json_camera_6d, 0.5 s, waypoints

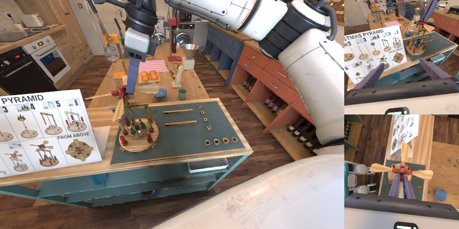R -136 -89 377, -36 68 64, -13 -72 68, 13. L -406 148 184, 25 -18 95, 97 7 -24, 128. Base. Head -21 47. Camera 496, 0 -69 -73
{"right": {"position": [-0.136, -0.089, 0.377], "rotation": [-0.923, -0.163, -0.348, -0.130, -0.719, 0.682], "gripper": 0.013}, "left": {"position": [-0.406, 0.148, 0.184], "rotation": [0.025, -0.980, -0.196, 0.969, 0.072, -0.236], "gripper": 0.128}, "base": [0.000, 0.000, 0.000], "head": [-0.360, 0.813]}

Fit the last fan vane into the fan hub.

{"right": {"position": [-0.135, -0.087, 0.379], "rotation": [-0.924, -0.169, -0.343, -0.122, -0.721, 0.683], "gripper": 0.025}, "left": {"position": [-0.405, 0.148, 0.184], "rotation": [0.025, -0.980, -0.196, 0.969, 0.073, -0.236], "gripper": 0.128}, "base": [0.000, 0.000, 0.000], "head": [-0.360, 0.813]}
